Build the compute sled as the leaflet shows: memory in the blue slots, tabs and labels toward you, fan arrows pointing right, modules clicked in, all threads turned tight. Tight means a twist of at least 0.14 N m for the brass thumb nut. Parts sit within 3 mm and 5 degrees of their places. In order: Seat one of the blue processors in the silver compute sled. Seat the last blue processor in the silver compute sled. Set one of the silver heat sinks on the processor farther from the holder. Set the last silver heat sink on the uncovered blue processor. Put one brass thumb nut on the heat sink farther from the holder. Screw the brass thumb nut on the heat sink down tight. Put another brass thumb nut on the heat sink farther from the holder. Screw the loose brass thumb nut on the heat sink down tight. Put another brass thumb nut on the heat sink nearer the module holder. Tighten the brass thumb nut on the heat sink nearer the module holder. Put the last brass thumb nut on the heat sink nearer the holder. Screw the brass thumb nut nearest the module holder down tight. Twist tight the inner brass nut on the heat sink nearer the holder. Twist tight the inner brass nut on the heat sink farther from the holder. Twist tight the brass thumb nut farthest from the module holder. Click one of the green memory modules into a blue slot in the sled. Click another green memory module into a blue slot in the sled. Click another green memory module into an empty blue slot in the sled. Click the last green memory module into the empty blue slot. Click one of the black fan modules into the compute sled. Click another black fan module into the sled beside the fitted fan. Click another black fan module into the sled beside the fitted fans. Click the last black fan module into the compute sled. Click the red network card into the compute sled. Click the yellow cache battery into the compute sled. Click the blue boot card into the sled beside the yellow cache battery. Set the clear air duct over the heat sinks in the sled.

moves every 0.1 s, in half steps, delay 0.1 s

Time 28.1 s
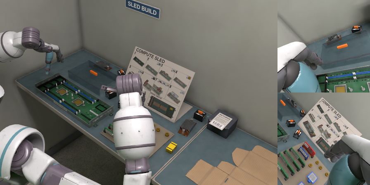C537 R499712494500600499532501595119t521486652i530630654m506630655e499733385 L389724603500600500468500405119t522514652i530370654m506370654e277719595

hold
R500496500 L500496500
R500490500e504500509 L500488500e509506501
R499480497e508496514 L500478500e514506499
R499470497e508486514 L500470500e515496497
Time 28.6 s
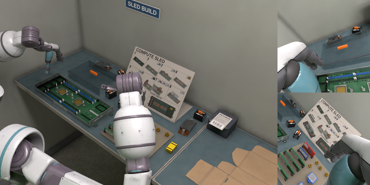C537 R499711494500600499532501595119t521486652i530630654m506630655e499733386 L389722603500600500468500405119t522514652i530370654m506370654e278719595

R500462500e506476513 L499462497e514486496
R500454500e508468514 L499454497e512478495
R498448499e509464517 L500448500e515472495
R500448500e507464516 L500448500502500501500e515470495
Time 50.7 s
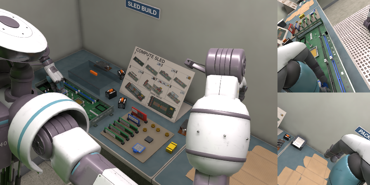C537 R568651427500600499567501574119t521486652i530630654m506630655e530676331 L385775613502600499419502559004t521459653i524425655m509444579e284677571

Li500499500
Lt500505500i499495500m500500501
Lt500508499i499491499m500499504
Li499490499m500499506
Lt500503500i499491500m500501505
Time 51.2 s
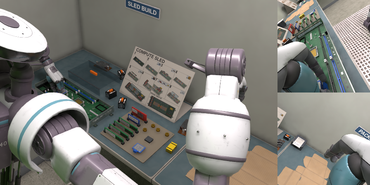C537 R568651427500600499567501574119t521486652i530630654m506630655e530676331 L385775613502600499419502559015t522466653i523418654m509444583e284677571

Li499498501m500504507
Li500502501m500503506
Li500503500m500500506
Li500503500m500499503
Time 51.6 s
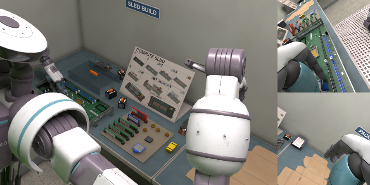C537 R568651427500600499567501574119t521486652i530630654m506630655e530676331 L385775613502600499419502559015t522467653i523415655m509447590e284677571

Li500503500m500499502
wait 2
Li500502500
hold
L499494502m500500501
L499482502i500502499
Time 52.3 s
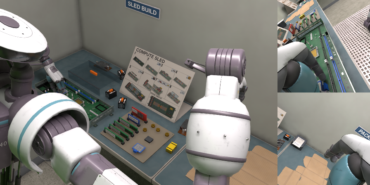C537 R568651427500600499567501574119t521486652i530630654m506630655e530676331 L385775613502600499419502559014t522467653i523418655m509446592e284677571

L509464492i500500499
L526452476i500499500
L546456457
L562472441
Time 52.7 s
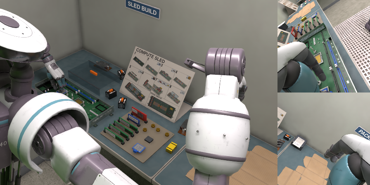C537 R568651427500600499567501574119t521486652i530630654m506630655e530676331 L388767610502600499419502559014t522467653i523419655m509446593e283675570

L572488431e511508509
L576496428499498497500e518514513
L576496428e522520515
L573500426e527528518
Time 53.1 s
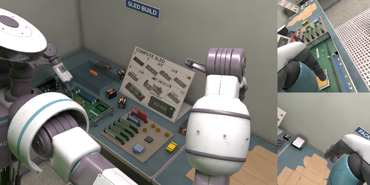C537 R568651427500600499567501574119t521486652i530630654m506630655e530676331 L404764595502600499419502558014t522467653i523418655m509446593e285677572

L576496428
L574498427498498499500
L574498427
L573498429
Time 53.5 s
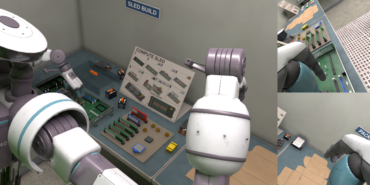C537 R568651427500600499567501574119t521486652i530630654m506630655e530676331 L420764579502600499418502557014t522467653i523418655m509446593e292684576

L576498428
L576498428501498498500e554538522
L574498427e559538522
L574496427e564542521
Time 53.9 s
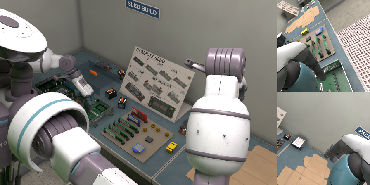C537 R568651427500600499567501574119t521486652i530630654m506630655e530676331 L439763562502600499417502556014t522467653i523418655m509446593e307695583

L574500427e570548519
L575496430499498497500e573546517
L574500427e579546516
L574498427
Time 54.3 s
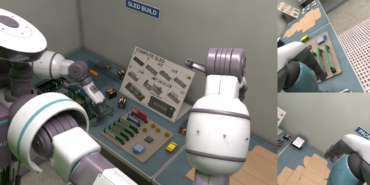C537 R568651427500600499567501574119t521486652i530630654m506630655e530676331 L455764546502600499417503555014t522467653i523418655m509446593e324706587

L574494427
L573498426
L574498427
L576498428499498497500
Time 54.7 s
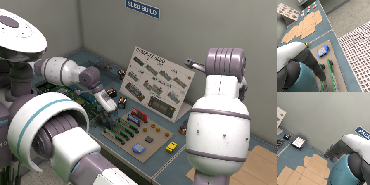C537 R568651427500600499567501574119t521486652i530630654m506630655e530676331 L469763532502600499417503555014t522467653i523418655m509446593e339713588

L575498430
L573498429e599532488
L574498427e601528485
L574500427501498498500e601530477
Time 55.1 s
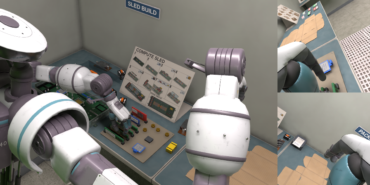C537 R568651427500600499567501574119t521486652i530630654m506630655e530676331 L488762515503600498416504555014t522467653i523418655m509446593e367723585

L570508432
L561518438
L544526456
L524530475
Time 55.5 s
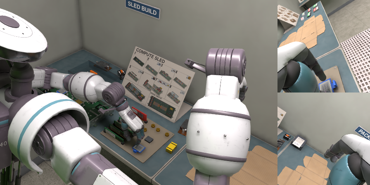C537 R568651427500600499567501574119t521486652i530630654m506630655e530676331 L501766502503600499416503554014t522467653i523418655m509446593e384730579

L509522492
L501510498
hold
hold
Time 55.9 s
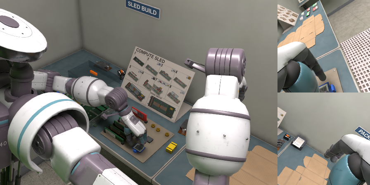C537 R568651427500600499567501574119t521486652i530630654m506630655e530676331 L502769501504600499416504554014t522467653i523418655m509446593e385732577

hold
L498508496498498499500
L496514491
L494518490
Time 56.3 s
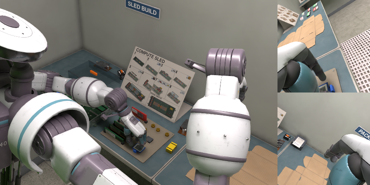C537 R568651427500600499567501574119t521486652i530630654m506630655e530676331 L502770500504600498415504553014t522467653i523418655m509446593e384732577

L497520494
L498520496
L498516499
L500512500
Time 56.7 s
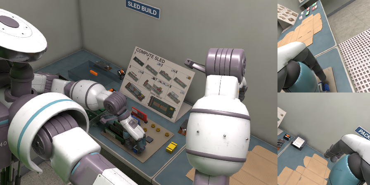C537 R568651427500600499567501574119t521486652i530630654m506630655e530676331 L501774499504600498415505553014t522467653i523418655m509446593e383735575

L500508500
hold
L500500500
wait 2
Lt500496500i501504500
Lt500495500i501505500
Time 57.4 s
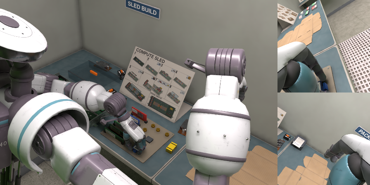C537 R568651427500600499567501574119t521486652i530630654m506630655e530676331 L501775499504600498415505553014t522466653i523418655m509446593e383735575

Lt500495500i501506500
Lt500495500i500505500
Lt500496500i500505500
Lt499495500i500505500
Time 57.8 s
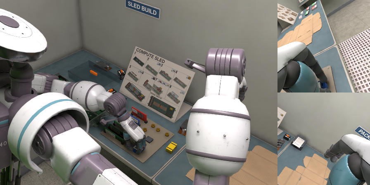C537 R568651427500600499567501574119t521486652i530630654m506630655e530676331 L501775499504600498415505553004t522460653i524425655m509446593e383735575

Lt500498499i501503499
Lt500493498i501507498m500500497
Lt501488496i502512496m500501496
Lt501486495i502513495m500501496
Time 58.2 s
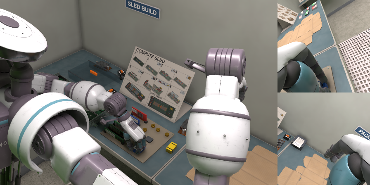C537 R568651427500600499567501574119t521486652i530630654m506630655e530676331 L501775499504600498415505553002t521459653i524427655m509446592e383735575

Lt502485496i502514495m500500496
Lt502486496m500500496
Lm500500496
Lm500500496
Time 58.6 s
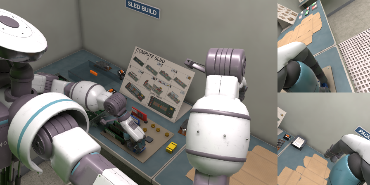C537 R568651427500600499567501574119t521486652i530630654m506630655e530676331 L501775499504600498415505553001t521458653i524428655m509446586e383735575

hold
L500496500m500500496
L500488500
L500478500
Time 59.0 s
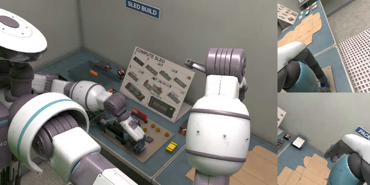C537 R568651427500600499567501574119t521486652i530630654m506630655e530676331 L501774499504600498415505553001t521458653i524428655m509446581e383735575

L500466500m500499498
L500464500500498500500
L500472500
L500484500m500499499
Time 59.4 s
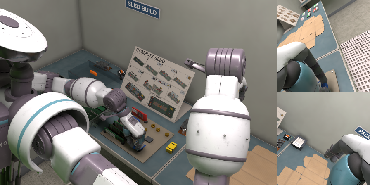C537 R568651427500600499567501574119t521486652i530630654m506630655e530676331 L501768499504600498415505552001t521458653i524428655m509445579e384733577

hold
hold
hold
L496490507
